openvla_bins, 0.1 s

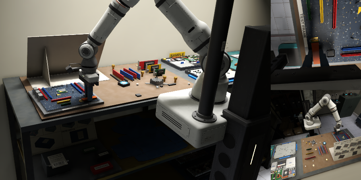R -215 32 1254, -6 92 39, -55 -36 75, 19. Base. Camera 1430, 6 -92 -39

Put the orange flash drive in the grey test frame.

128 128 128 128 128 128 78 128 128 128
